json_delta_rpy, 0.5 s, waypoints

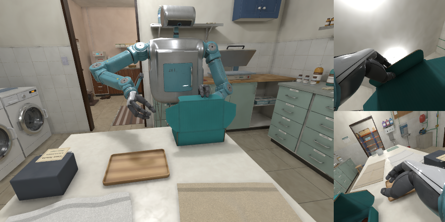R 578 -208 164, 45 76 -47, 86 -51 0, 29, tips 15 24 124, 21 69 125, 4 69 125. L 539 30 200, 96 -27 -4, -4 0 -100, 3, tips 14 -39 124, 21 -57 127, 1 -57 126. Base. Camera 1155 -210 384, -93 11 -35, 13 99 -2

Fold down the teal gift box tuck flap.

{"right": {"position": {"x": 0.3, "y": -0.1, "z": -0.2}, "thumb": {"thumb_x": 0.1, "thumb_y": -0.6, "thumb_z": 0.0}, "index": {"index_x": 0.8, "index_y": 0.0, "index_z": 0.1}, "middle": {"middle_x": 0.0, "middle_y": -0.4, "middle_z": -0.1}}, "left": {"position": {"x": -26.8, "y": 3.1, "z": 35.6}, "rotation": {"roll": -0.9, "pitch": 3.9, "yaw": -0.3}, "grip": 0.33, "thumb": {"thumb_x": 0.9, "thumb_y": 13.8, "thumb_z": 0.0}, "index": {"index_x": -0.9, "index_y": -18.3, "index_z": -3.2}, "middle": {"middle_x": 2.2, "middle_y": -11.9, "middle_z": -0.9}}, "base": {"forward": 0.1, "left": 0.0, "turn_left": 0.0}}
